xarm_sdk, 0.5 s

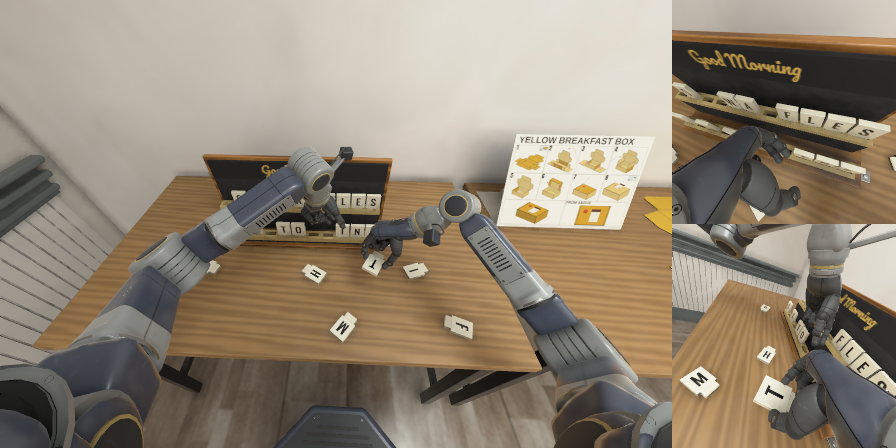R 480 -83 905, -23 21 -95, 46 88 9, 23, tips 15 21 124, 15 73 125, 6 44 64, -10 42 56, -22 41 51. L 579 26 940, -6 -49 -87, -71 -59 38, 42, tips 16 -19 124, 24 -76 125, 6 -75 125, -10 -40 67, -21 -39 59. Base. Camera 115 3 1419, 69 3 -72, 4 -100 0
right.set_servo_cartesian([480.4, -83.0, 904.9, 174.8, -17.2, 154.2])
right.set_gripper_position(206)
right.move_thumb(15.1, 20.5, 124.3)
right.move_index(14.8, 73.2, 125.4)
right.move_middle(6.3, 44.3, 63.6)
right.move_ring(-10.4, 42.2, 56.4)
right.move_little(-21.8, 41.3, 51.4)
left.set_servo_cartesian([578.5, 25.5, 939.5, 156.6, -18.2, -42.7])
left.set_gripper_position(368)
left.move_thumb(15.5, -18.9, 124.3)
left.move_index(23.5, -75.5, 125.5)
left.move_middle(6.1, -75.4, 125.2)
left.move_ring(-9.8, -40.3, 66.5)
left.move_little(-20.9, -39.0, 59.4)
base.move(0.0, 0.0, 0.0)

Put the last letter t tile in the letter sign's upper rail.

right.set_servo_cartesian([494.4, -35.3, 953.4, 172.3, -23.4, 118.5])
right.set_gripper_position(68)
right.move_thumb(16.9, 37.0, 120.8)
right.move_index(17.1, 57.0, 121.9)
right.move_middle(6.3, 45.3, 62.6)
right.move_ring(-10.6, 42.4, 56.1)
right.move_little(-21.1, 40.4, 52.1)
left.set_servo_cartesian([549.2, 45.6, 972.1, 135.0, -12.0, -20.5])
left.move_thumb(15.4, -19.3, 124.4)
left.move_index(23.3, -75.5, 125.7)
left.move_middle(6.4, -75.7, 125.3)
left.move_ring(-9.6, -40.6, 66.2)
left.move_little(-20.6, -39.0, 59.2)
base.move(0.0, -0.1, 0.0)
